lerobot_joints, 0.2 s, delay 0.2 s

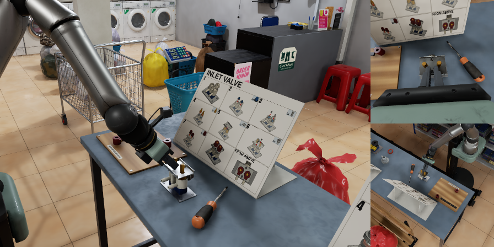R joints 81 30 -47 126 101 38 64, -164 -489 90, 0 -64 -77, -100 0 0, 8. Torso joints 514. Base. Camera -825 -73 582, 74 -51 -43, -56 -83 3
{"j1.pos": 81.0, "j2.pos": 29.5, "j3.pos": -46.6, "j4.pos": 125.5, "j5.pos": 101.2, "j6.pos": 38.2, "j7.pos": 63.8, "grip.pos": 7, "t1.pos": 513.9, "forward.pos": 0.0, "left.pos": 0.0, "turn_left.pos": 0.0}

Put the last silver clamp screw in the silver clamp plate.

{"j1.pos": 81.4, "j2.pos": 30.5, "j3.pos": -46.2, "j4.pos": 125.8, "j5.pos": 102.9, "j6.pos": 38.8, "j7.pos": 62.1, "grip.pos": 5, "t1.pos": 513.9, "forward.pos": -0.1, "left.pos": 0.0, "turn_left.pos": 0.0}
